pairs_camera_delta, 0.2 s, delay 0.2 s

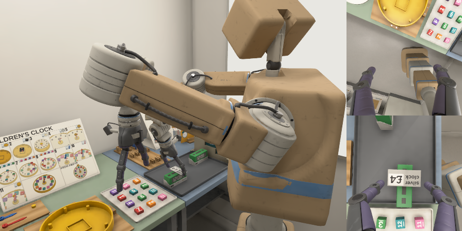R 11 243 1159, 28 83 49, 67 20 -71, 89, tips 0 -53 146, 0 53 147. L -113 166 731, 4 96 28, 37 -28 89, 126, tips 0 75 146, 0 -74 147. Base. Camera 636, -3 -96 -29

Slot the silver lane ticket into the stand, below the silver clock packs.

R: position x=+0 y=+8 z=+3 rotation rx=+0.0 ry=-0.1 rz=+0.1 grip=-1 thumb thumb_x=+0 thumb_y=+0 thumb_z=+0 index index_x=+0 index_y=+0 index_z=-1 | L: position x=+0 y=+0 z=+0 rotation rx=-0.1 ry=+0.0 rz=+0.0 | base forward=+0 left=+0 turn_left=+0.0
